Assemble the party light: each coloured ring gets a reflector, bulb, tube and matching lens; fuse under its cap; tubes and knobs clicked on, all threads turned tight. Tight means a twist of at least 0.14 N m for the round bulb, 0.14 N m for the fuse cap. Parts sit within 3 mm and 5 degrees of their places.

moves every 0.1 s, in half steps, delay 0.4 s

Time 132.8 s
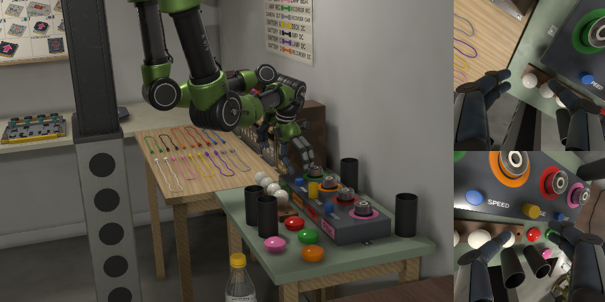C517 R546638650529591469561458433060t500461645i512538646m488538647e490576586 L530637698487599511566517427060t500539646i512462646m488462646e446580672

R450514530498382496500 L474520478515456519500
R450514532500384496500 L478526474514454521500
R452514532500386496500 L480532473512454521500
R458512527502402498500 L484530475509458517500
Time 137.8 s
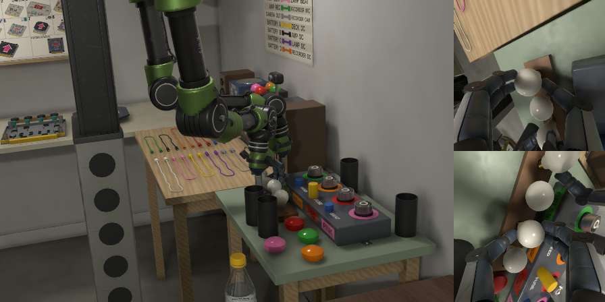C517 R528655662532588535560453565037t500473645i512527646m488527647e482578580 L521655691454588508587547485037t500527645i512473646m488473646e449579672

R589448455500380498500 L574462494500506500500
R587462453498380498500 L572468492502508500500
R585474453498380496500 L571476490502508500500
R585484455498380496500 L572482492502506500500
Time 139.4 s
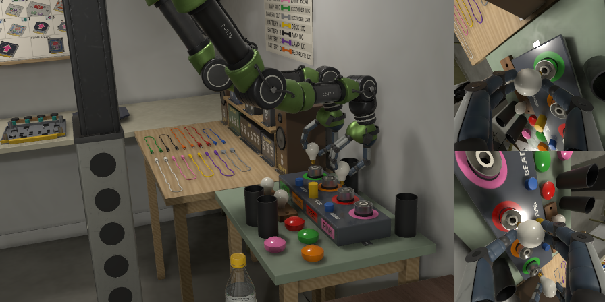C517 R579637639453588495413452491037t500473645i512527647m488527647e518564593 L564637690454588513585547476036t500527645i512473646m488473646e489568676

hold
hold
Lt500492498i500507498
hold
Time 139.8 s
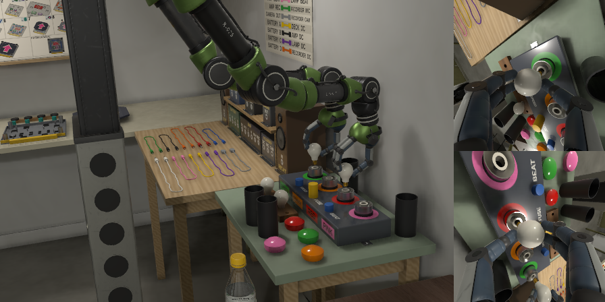C517 R580637638453588491413453485037t500473645i512527647m488527647e519563594 L565637690455588513585547476036t500527645i512473646m488473646e490567676

hold
hold
hold
R498502498 L498500500
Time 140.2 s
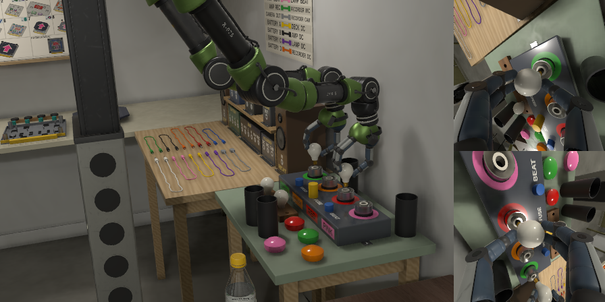C517 R580637638454588492413453485037t500473645i512527647m488527647e519563594 L565637690455588513585547476036t500527645i512473646m488473646e490567676

R498506496 L500502500
R498510496 L500504500
R498510498 L500506500
R498510498 L498506500
R496512498 L498508500
R496512498 L498510500
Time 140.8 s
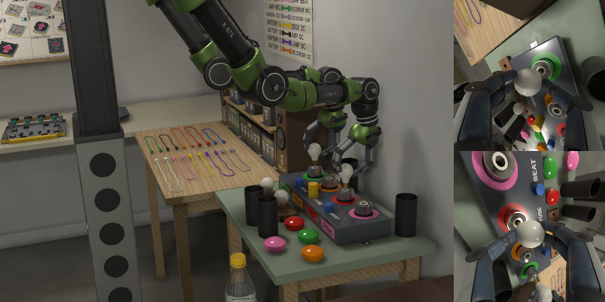C517 R580638638454588492413453485037t500473645i512527647m488527647e519563594 L565637690455588513585547476036t500527645i512473646m488473646e490567676

R498512500 L498512500
R498508500 L498512500
L498512500
R498500498
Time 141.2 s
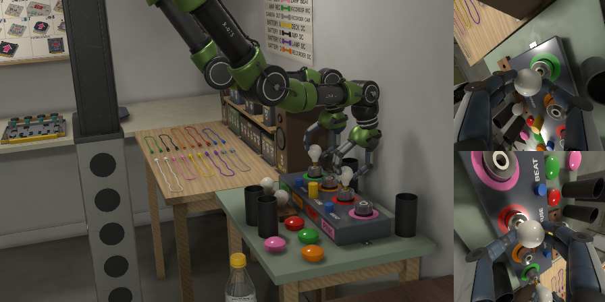C517 R580640637454588492413453485037t500473645i512527647m488527647e519563594 L566639690455588513585547476036t500527645i512473646m488473646e491567677

L498504498
hold
hold
hold
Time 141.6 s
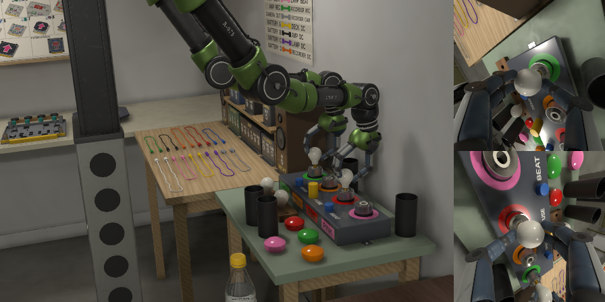C517 R580642638454588491413453485036t500473645i512526647m488526647e520562594 L566641690455588513585547476036t500527645i512473646m488473646e491566677

hold
L498500500
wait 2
R498500496500528500500 L498500496500528500500
R498502494500560500500 L497500492500560500500
R497502492500596500500 L495500490500598500500
R495502490500622500500 L491500489500622500500
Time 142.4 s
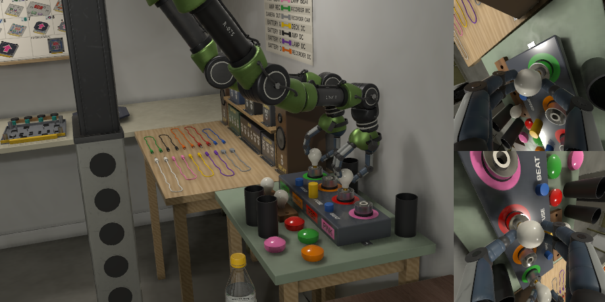C517 R580642637454588492413453485036t500473645i512526647m488526647e520562594 L565642690455588513585547476036t500527645i512473646m488473646e491566677

R493502488500638500500 L489500491500638500500
R491502491500644498500 L487500493498644500500
R489502493498646500500 L488500495498646500500
R488500495498648500500 L488502497498646500500
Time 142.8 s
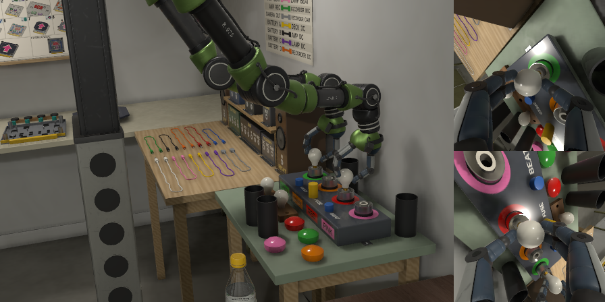C517 R580642637453588505412453509036t500473645i512526647m488527647e519563592 L565642690460588525575547454036t500527645i512473646m488473646e490567675

R488502497498648500500 L486500499500646500500
R488502499498648500500 L488500501500646500500
R488502501500646500500 L488502505500646500500
R488502503500646502500 L490502507500646502500
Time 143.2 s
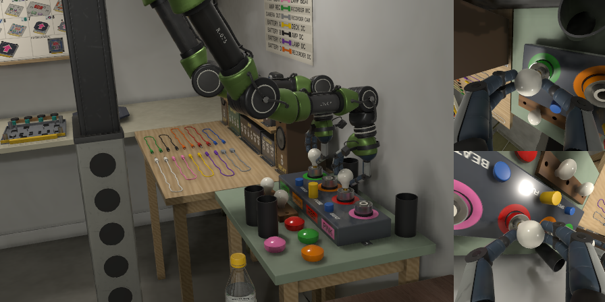C517 R580642637471588538446452569036t500473645i512526647m488527647e512569586 L564642689491588547518548414036t500527645i512473646m488473646e480572673

R488502505500646502500 L493500509500646502500
R490502507500648502500 L495500508500646502500
R493500509500646502500 L497500510500646502500
R495502510500646502500 L499502510500646500500
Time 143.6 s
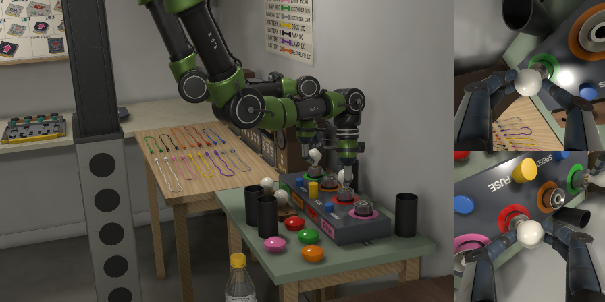C517 R579642637509588547517452586036t500473645i512526647m488526646e503573582 L564642689530588538447548430036t500527645i512473646m488473646e470576673

R497502510502646502500 L501500510502646500500
R499500510502648502500 L503500510502646500500
R501502510502648502500 L507500508502646500500
R503502510502646502500 L506500506502646500500
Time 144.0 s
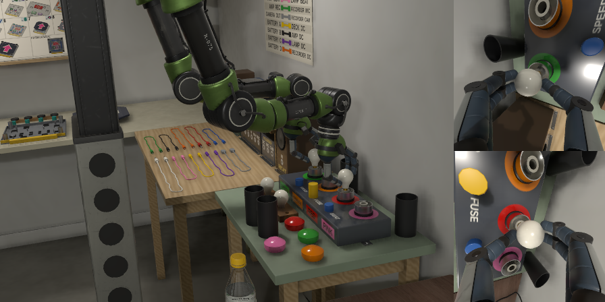C517 R578642637541588524576452545036t500473645i512526647m488526646e499575582 L563642690548588503412548493036t500527645i512473646m488473646e467576675

R505502508502646500500 L508500503502646500500
R506500506502646500500 L510500501502648500500
R508500503502646500500 L510500499502648500500
R508500501502646500500i500493498 L510500497502646498500
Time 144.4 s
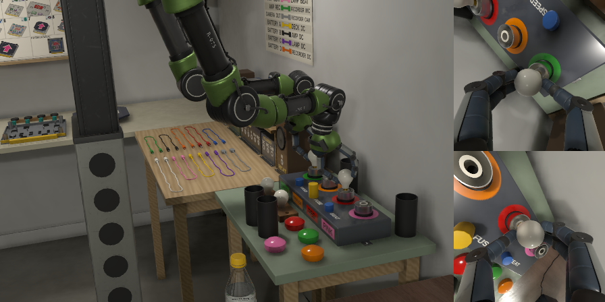C517 R578642638545588485583452472036t500473645i512526647m488526646e502573587 L563642691534588466437548561036t500527645i512473646m488473646e472575678

R508500499502646500500 L510500493502646498500
R508500497502642498500 L509500491502642498500
R508500495502626498500 L507500491502626498500
R506500496502604498500 L505500492500604498500
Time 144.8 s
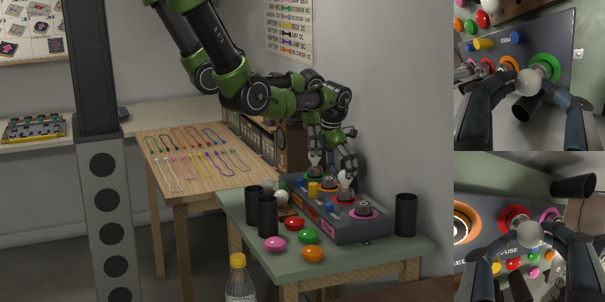C517 R579642639519588456534452419036t500473645i512526647m488527646e509568594 L564642692497588452504548588036t500527645i512473646m488473646e483570681

R502500498502568498500 L502500494500568498500
hold
hold
hold
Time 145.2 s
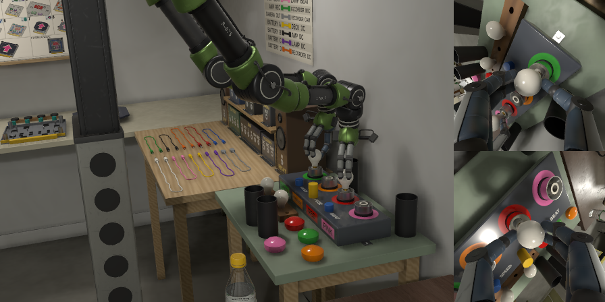C517 R580643638481588456464452420036t500473645i512526646m488527646e517562598 L565642691463588470567548557036t500527645i512473646m488473646e491566681

R498500500
hold
R498498498500500500500
hold
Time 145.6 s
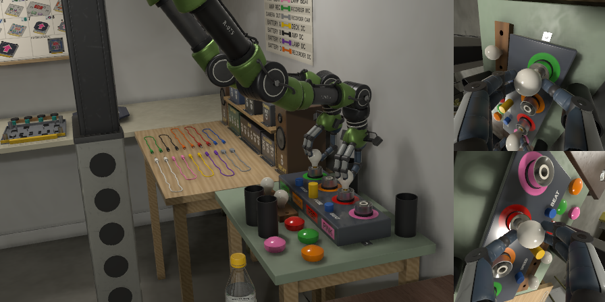C517 R580643638469588464442453434036t500473645i512526646m488527646e519561598 L565642691456588482581547534036t500527645i512473646m488473646e492566680

hold
Lt500493499m500507499
Rt500505499i500495499m500495499 Lt500496499i500504499m500505499
R498500500500498500500t500501500i500499500m500499500 Lt500499500i500501500m500501500
Rt500499500i500501500m500501500 Lt500501500i500499500m500499500
Rt500498500i500503500m500503500 Lt500503500i500498500m500498500
R496500500502490500500t500496500i500503500m500503500 L496500500500488500500t500504500i500497500m500496500
R494498500502464500500t500496500i500503500m500503500 L494498500500464500500t500504500i500497500
R492496501500432500500i500503500 L492496503500432500500m500498500
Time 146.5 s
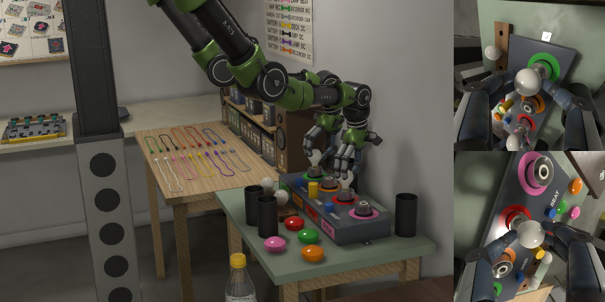C517 R580643638469588464442453434038t500472645i512527647m488528647e519561598 L565642691456588482581547534038t500527645i512472646m488472646e492566680

R488496501500400500500t500498500m500502500 L490496503500398500500t500502500m500499500
R488496501500376500500 L488498505500374500500t500502500i500499500
R486498501500364500500t500498500 L490498505500362500500m500499500
R488498499500358500500 L488498503500358500500
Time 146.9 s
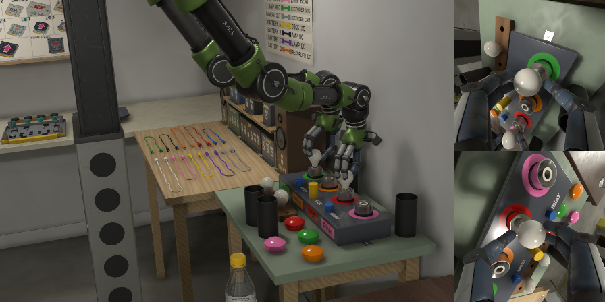C517 R580643638474588461450453427045t500469645i512530647m488531647e519562598 L565643691459588477577547543045t500531645i512469646m488468646e492566680

R490500497500356500500 L490498501502358500500
R492500495500356502500 L490500499502356500500
R491500493500356502500 L490500497500356502500
R493500490500356502500 L492500497500356502500
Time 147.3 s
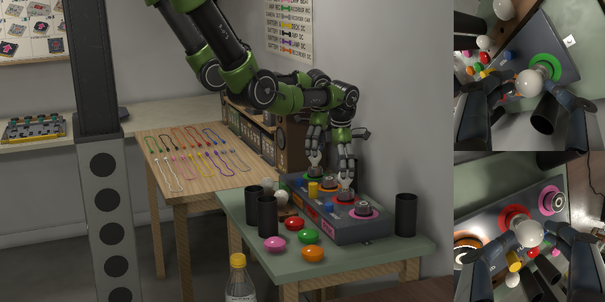C517 R579642638505588453509453412048t500467645i512532647m488532647e513565596 L564642691484588455530548583048t500533645i512468646m488468646e486569681

R493500490500356500500 L492498495500358502500
R495500490500358500500 L491498493500358500500
R497500490500358500500 L493498490500356500500
R499498490500358500500 L495500490500356500500
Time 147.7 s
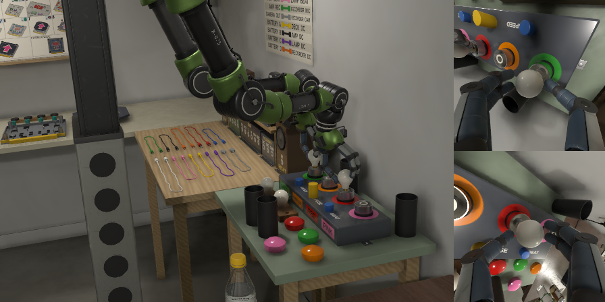C517 R579642638538588472571453448049t500466645i512532647m488532647e505571590 L564642691522588458459547578048t500533645i512468646m488467646e476573679

R499500490498356500500 L497500490500356502500
R503498492498356500500 L499500492500356502500
R504500494498356500500 L501500492498356500500
R506500494498356500500 L501498492500356500500
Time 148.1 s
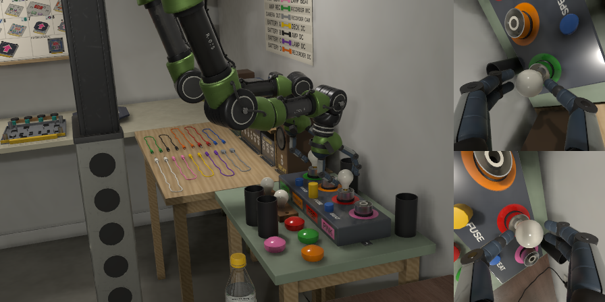C517 R579642637547588510586452518049t500466645i512532647m488532647e499574584 L563642690546588488415547522048t500533645i512468646m488467646e469576676

R506498496498356500500 L501498492498358500500
R506498496498356500500 L504498494500356500500
R506498498500356500500 L504500496498356500500
R504498500500364500500 L506498496500364500500
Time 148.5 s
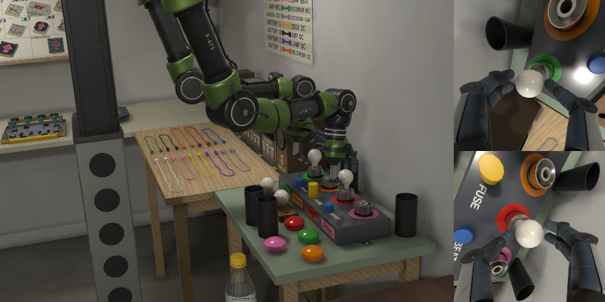C517 R579643637524588541545452576049t500466645i512532647m488532647e500574582 L564642690539588526427547451048t500533645i512468646m488467646e469576674

R504498502500380498500 L506498498498380498500
R504498500498408498500 L504498498500408498500
R500498500498444498500 L500498498500444498500
hold
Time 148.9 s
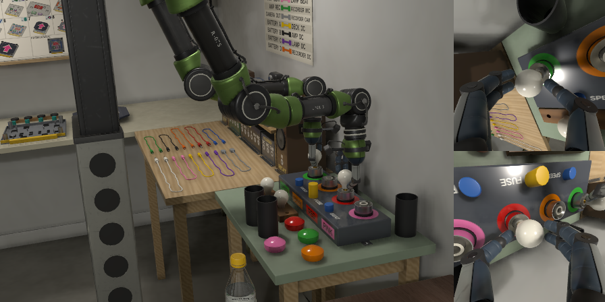C517 R580643637486588546474452584049t500466645i512532647m488532647e507571584 L564642690507588547487547413048t500533645i512468646m488467646e476574673

hold
hold
R498498498 L498498500
Rt500502501i500498500m500497500 Lt500498500i500502500m500502500
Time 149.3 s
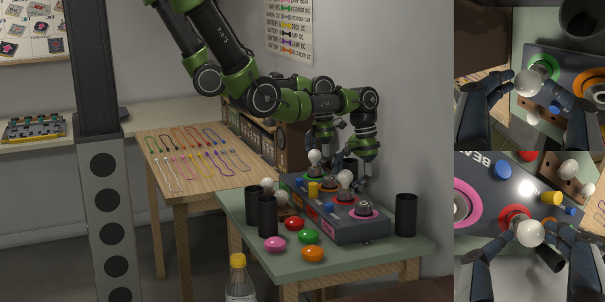C517 R580643637466588533437453562049t500466645i512532647m488532647e514568587 L565643689484588544530547417048t500533645i512468646m488467646e483571673

Rt500504501i500495500m500495500 Lt500496500i500504500m500505500
Rt500504500m500495500 Lt500496500
Rt500505500i500495500m500495500 Lt500496500i500504500m500505500
Rt500505500i500495500m500495500 Lt500496500i500504500m500505500
Rt500505500i500495500m500499500 Lt500496500i500504500m500500501
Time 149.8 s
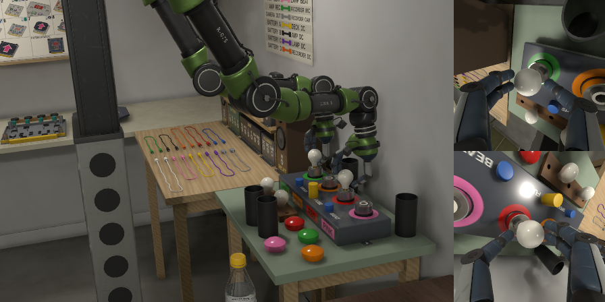C517 R580643637466588532436453560048t500466645i512532647m488532647e514568587 L565642689484588544532547418048t500533645i512468646m488468646e483571673

Rt500502499i500499499m500498499 Lt500499500i500500501m500501500
R498500498500522500500t500505498i500497499m500496499 L496498498500522500500t500497499i500502500m500503499
R496500496502550500500t500508497i500494498m500493498 L494498498500550500500t500493498i500505499m500507498
R492498497502586500500t500508498 L490500499500588500500t500492498i500507498m500507498
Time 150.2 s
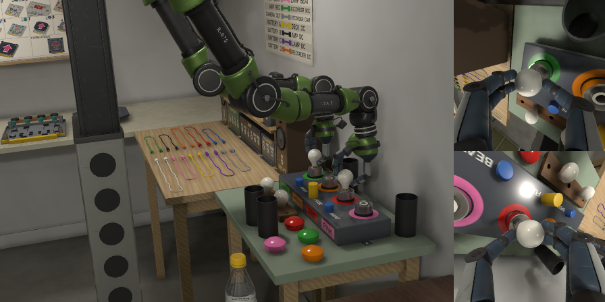C517 R580642637466588532436453561038t500471646i512527647m488527647e514568587 L565642689484588544532547418039t500528645i512473646m488472647e483571673

R490498497500614500500i500493498m500492498 L488500499500616500500
R488498497500634500500i500493499 L488498501500632500500t500491498m500507498
R488498499500640500500t500508498i500494499 L488498503500640500500m500507499
R488498501500642500500 L488498505500642502500
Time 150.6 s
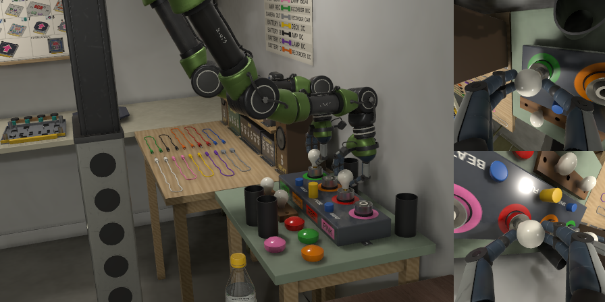C517 R580643637472588538447453570037t500473645i512527646m488527646e512569587 L565642689491588546517547413037t500528645i512473647m488473646e481572673

R488498503500644502500 L490500507500644502500
R490498503500644502500 L492500507500644502500
R490498505500644502500 L495500508500644500500
R492498507500644500500 L497498508500642500500
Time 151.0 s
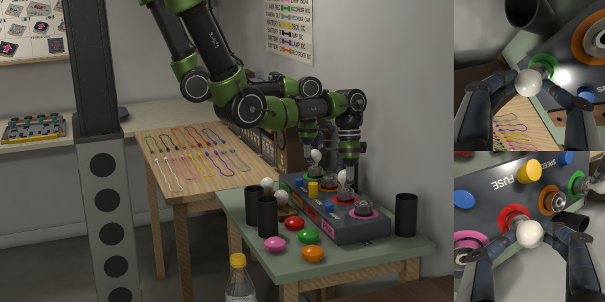C517 R579643637506588547509452588036t500472645i512525646m488526646e505573583 L564642690526588540453547425037t500528645i512474646m488474646e473575673

R493500509500644500500 L499498510500642500500
R495498508500644500500 L501500508502644500500
R497498508502644502500 L503500508502644500500
R499498508502644502500 L505500508502644500500
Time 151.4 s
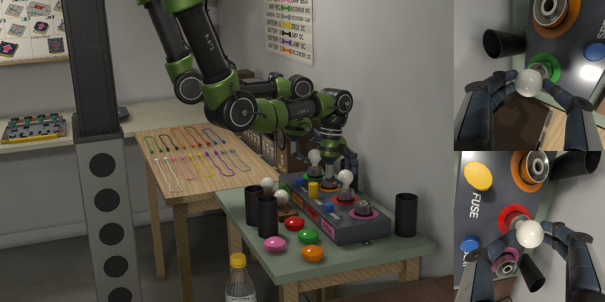C517 R579643637538588528571453552036t500472645i512525646m488526646e499575582 L563643690547588508413547485036t500528645i512474646m488474647e468576675

R501498508502644500500 L506500506502644500500
R503498508502644500500 L508498503502644500500
R504500506502644500500 L508498501500644500500
R506498504502644500500 L508498499500644500500
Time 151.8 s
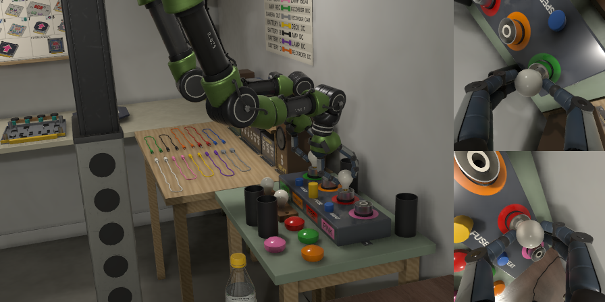C517 R578643638546588490586453482036t500472645i512525646m488526646e500573586 L563643691537588471430547554036t500528645i512474646m488474647e470575677

R506498502502642500500 L508498497500644498500
R508498501502642500500 L508500493500644498500
R508498499502642500500 L507498491500642498500
R506498498500628498500 L505498492502628498500
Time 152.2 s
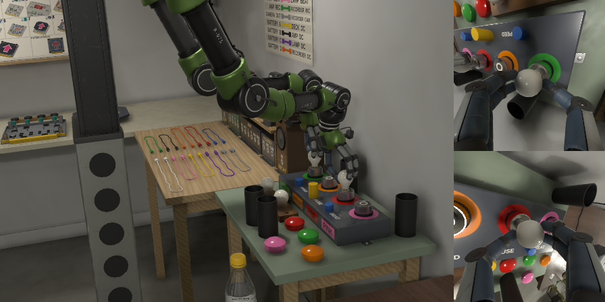C517 R579643638524588459544453424036t500473645i512526646m488526646e507569592 L564643691503588453493548588036t500528645i512474646m488474647e479572680

R506498496500608498500 L503498492500608498500
R502498498500574498500 L502498494500574498500
L500498496500540498500
hold
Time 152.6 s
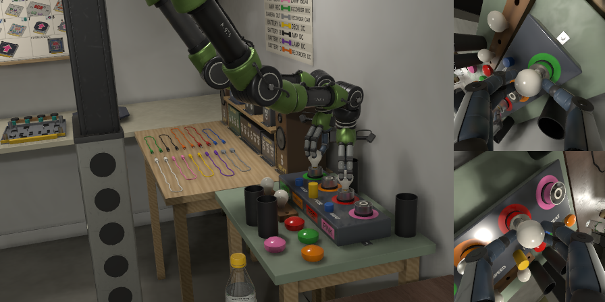C517 R580643638486588455474453416036t500473645i512526646m488526646e515564597 L565643691467588465560548564036t500528645i512474646m488474647e489567681

L498498498
hold
hold
Rt500505499i500496499m500496499 Lt500495499i500504499m500504499
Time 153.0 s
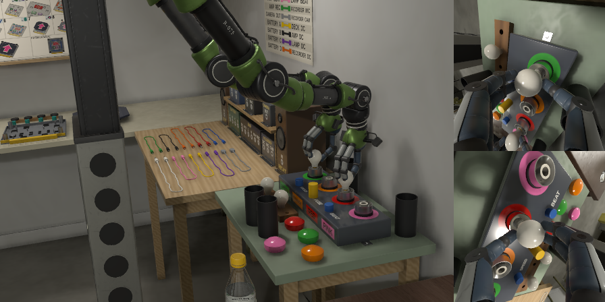C517 R580643638469588464442453433036t500473645i512526646m488526646e519561598 L565643691457588481581547535036t500528645i512474646m488474647e492566680

Rt500501500i500499500m500499500 Lt500499500i500501500m500501500
Rt500499500i500501500m500501500 Lt500501500i500499500m500499500
R498498498500496500500t500497500i500502500m500502500 L498498498500496500500t500503500i500497500m500497500
R496498498500472500500t500496500i500503500m500503500 L496500500500472500500t500504500i500496500m500496500
R494498498500442500500t500496500i500504500m500504500 L494500502500442500500t500504500i500496500m500496500
R490498501500406500500i500504500 L492498505500408500500m500496500
R488498501500382500500t500498500 L490498507500382500500i500498500
R486498501500366500500 L490496505500366500500
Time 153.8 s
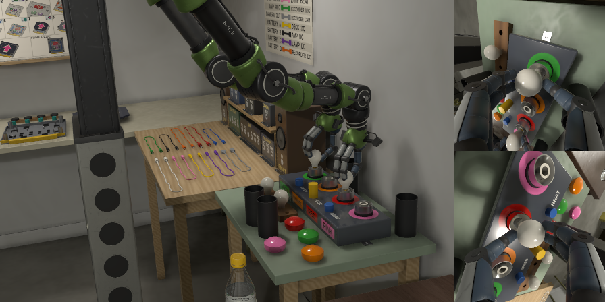C517 R580643638469588464442453433040t500471645i512528647m488528647e519561598 L565643691457588481581547535040t500529645i512472646m488472647e491566680

R486500499500360500500 L488498503500358500500i500499500
R488500497500356500500t500499500 L490498501500356500500
R490500495500356502500 L490500501500356502500
R491498493500356502500 L490500499500358502500
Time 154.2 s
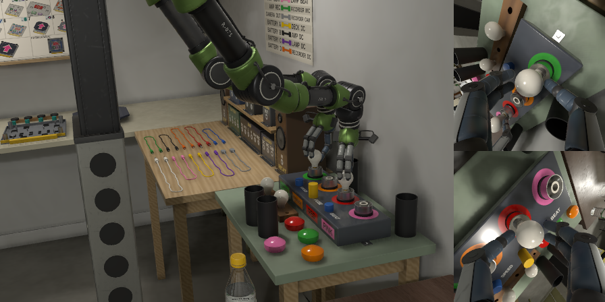C517 R580643638488588454477453415047t500468645i512532647m488532647e515564597 L565643691469588464558547567047t500533645i512469646m488468647e488568681

R493498492500358502500 L490500495500358502500
R495500492500358500500 L491498493500358500500
R495500490500356500500 L493498492500356500500
R497500490500356500500 L493498492500356502500
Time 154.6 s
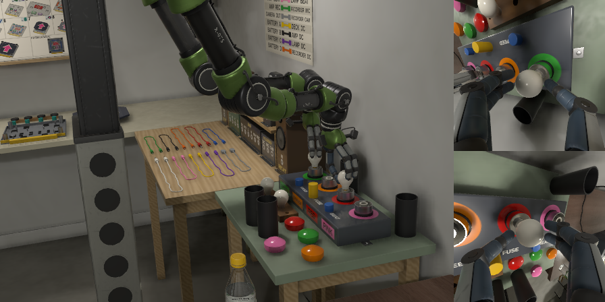C517 R578643638526588460547452426048t500467645i512532647m488532647e507569592 L564643691506588453490548587048t500533645i512468646m488467647e479572680

R497498490500356500500 L495498492500356502500
R499500492498356500500 L495500490500356502500
R501498492498356500500 L499500490500356500500
R503500492498356500500 L499500490500356500500
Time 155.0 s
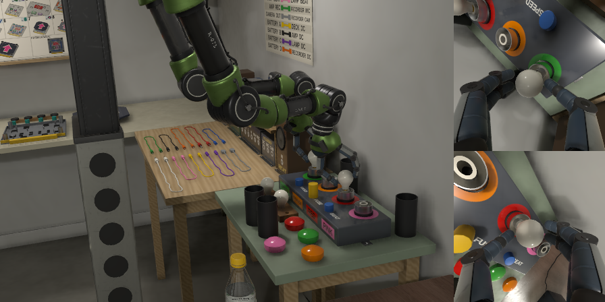C517 R578643637547588492587452485048t500467645i512532647m488532647e500573586 L563643691539588472429548551048t500533645i512468646m488467647e471575677

R506500494498356500500 L501498492500358500500
R506498496498356500500 L501498492498358500500
R506498498498356500500 L504498494498356500500
R506498498498358500500 L504500494498356500500
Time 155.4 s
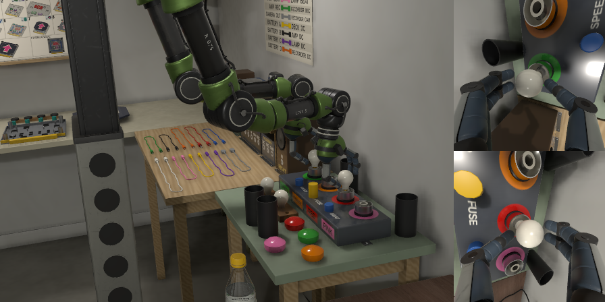C517 R579643637538588529569452554048t500467645i512532647m488532647e499575582 L564643690546588510414547481048t500533645i512468646m488467647e468576675

R506498500498360500500 L506498496498358500500
R506498500500376498500 L506498498500374500500
R504498500500396498500 L504498498500398500500
R500498500500434498500 L500498498500434498500
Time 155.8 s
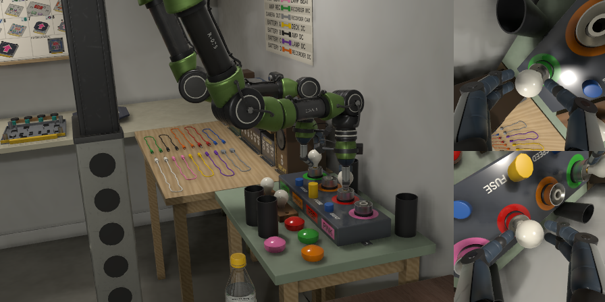C517 R579643637503588547506452588049t500467645i512532647m488532647e504573583 L564643690524588541456547424048t500533645i512468646m488467647e473575673

hold
R496496498500488500500
hold
L498498500500500500500
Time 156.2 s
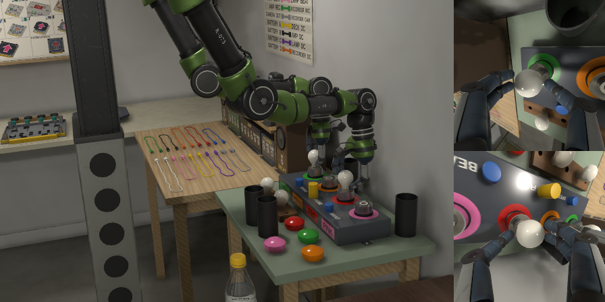C517 R580643637471588537445453569049t500467645i512532647m488532647e512569586 L565643690489588546519547414048t500533645i512468646m488467647e482571673

hold
R500500500
hold
hold
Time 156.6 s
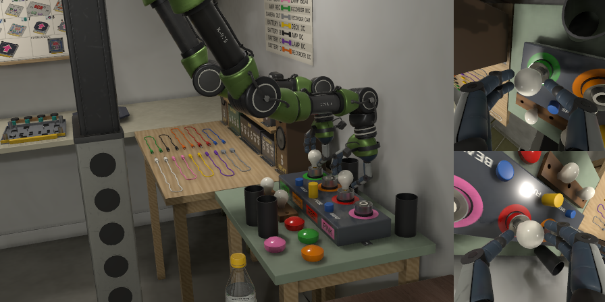C517 R580643637466588532435453560049t500467645i512532647m488532647e514568587 L564643689483588544532547418048t500533645i512468646m488467647e482571673

Rt500504501i500495500m500495500 Lt500495500i500505500m500505500
hold
Rt500505500i500495500m500495500 Lm500505500
Rt500505500i500495500m500495500 Lt500496500i500505500m500505500
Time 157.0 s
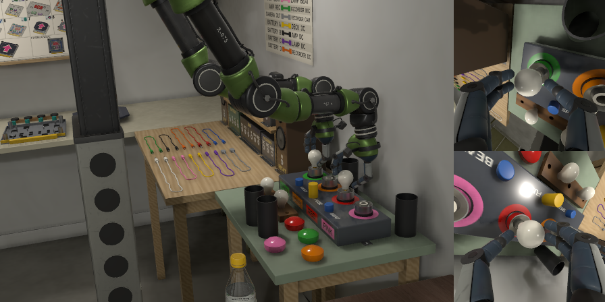C517 R580643637465588532436453560049t500467645i512532647m488532647e514568587 L565643689483588544531547417048t500533645i512468646m488467647e483571674

Rt500506500i500495500m500499500 Lt500501500m500505500
R498498498500504500500t500501500i500495500 L498498500500504500500t500501500i500499500m500505500
R496498498500528500500t500503499i500498499m500497499 L496498498500526500500t500497499i500501499m500502499
R494500496500558500500t500506498i500496499m500494499 L494498498500558500500t500493499i500504499m500503499
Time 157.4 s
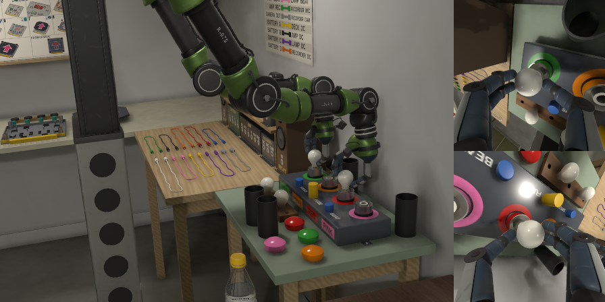C517 R580643637465588532436453560040t500471646i512528647m488528647e514568587 L564643689483588544531547417040t500529645i512472646m488472647e483571674

R492500495500594500500 L492500499500594500500i500505499m500504498
R490498495500620500500t500507498i500495499 L490498499500620500500
R488498497500634500500m500495499 L488498501500634500500t500494499m500505499
R488498499500640500500m500494499 L488498503500640500500i500505499
R488500501500642500500t500508498 L490500505500642500500t500493498m500505499
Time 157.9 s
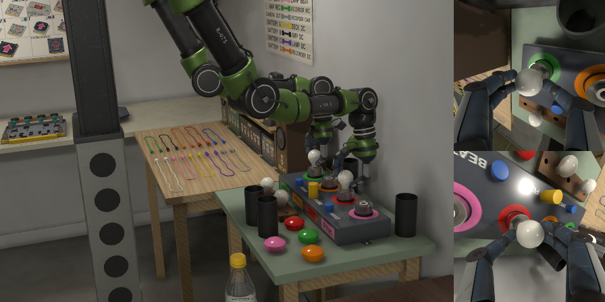C517 R580643637470588537444453568037t500472646i512526647m488527647e512569586 L564643689489588546520547414038t500528645i512473646m488474647e481572673

R488500501500644502500t500509498i500494499m500493499 L490500505500644500500t500492498i500506499m500506499
R490500503500644502500i500494498m500493498 L492500507500644500500t500491498
R490500505500644502500 L494498506500644502500
R492498507500644502500 L497500508502644502500
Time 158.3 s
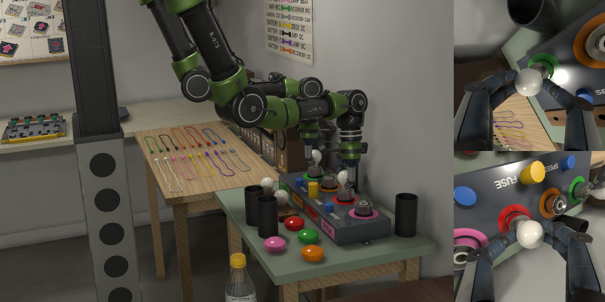C517 R579643637503588548504452588036t500473645i512525647m488526647e504573582 L564643690523588541458547423036t500528645i512473646m488475646e472575673

R494498506500644502500 L499500508502644500500
R497498508500644502500 L501500508500644500500
R497498508500644502500 L502498506500644500500
R499498508502644500500 L504498506502644500500
